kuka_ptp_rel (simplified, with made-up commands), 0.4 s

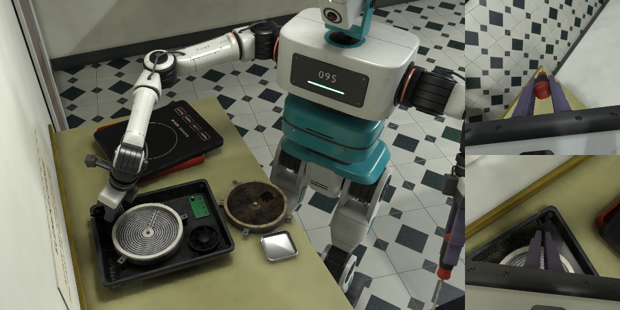R joints 86 36 -98 65 -109 86 109, 600 -381 70, 8 -36 -93, -98 -21 0, 7. L joints 122 88 -97 129 -97 93 146, 410 403 272, 45 14 -88, 85 25 47, 27. Torso joints 363. Base. Camera 1101 338 1035, -62 -40 -68, -55 84 0

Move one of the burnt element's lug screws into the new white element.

R: PTP_REL {A1 -0.13, A2 0.01, A3 -0.03, A4 0.04, A5 -0.06, A6 -0.14, A7 0.09}
R: GRIP(4.7)
L: GRIP(0.1)
